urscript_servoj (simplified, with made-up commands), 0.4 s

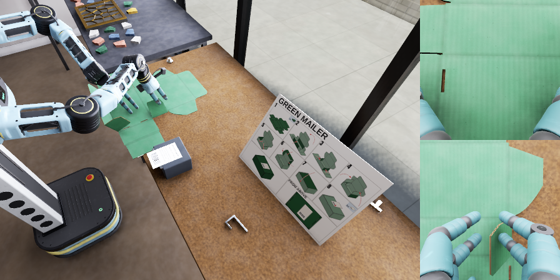R joints 73 14 -79 61 58 -75 138, 636 -75 841, 33 0 -94, 0 -100 0, 24, tips 19 -20 131, 19 20 131, -19 21 131, -19 -21 131. L joints 85 22 -113 97 -126 63 -1, 515 54 784, 43 0 -90, 0 -100 0, 112, tips 18 95 113, 19 -94 113, -19 -95 112, -19 95 112. Torso joints 654. Base. Camera 398 -933 1629, 31 53 -79, 86 -51 -1
right: servoj([1.2778, 0.2385, -1.3768, 1.0576, 1.0194, -1.3055, 2.4008])
right: rq_move(199)
right: set_thumb([0.019, -0.020, 0.131])
right: set_index([0.019, 0.020, 0.131])
right: set_middle([-0.019, 0.021, 0.131])
right: set_ring([-0.019, -0.021, 0.131])
left: servoj([1.4902, 0.3911, -1.9723, 1.6911, -2.1946, 1.1000, -0.0088])
left: rq_move(0)
left: set_thumb([0.018, 0.095, 0.113])
left: set_index([0.019, -0.094, 0.113])
left: set_middle([-0.019, -0.095, 0.112])
left: set_ring([-0.019, 0.095, 0.112])
set_torso([0.654])
set_base([0.000, 0.000, 0.0000])

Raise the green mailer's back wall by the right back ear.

right: servoj([1.2487, 0.3992, -1.3426, 1.2380, 1.0746, -1.3988, 2.3895])
right: rq_move(225)
right: set_thumb([0.019, -0.018, 0.131])
right: set_index([0.019, 0.017, 0.131])
right: set_middle([-0.019, 0.018, 0.131])
right: set_ring([-0.019, -0.017, 0.131])
left: servoj([1.4671, 0.3852, -1.9891, 1.6777, -2.2356, 1.0770, 0.0135])
left: set_thumb([0.018, 0.094, 0.113])
left: set_index([0.019, -0.095, 0.113])
left: set_middle([-0.019, -0.083, 0.120])
left: set_ring([-0.019, 0.085, 0.119])
set_torso([0.652])
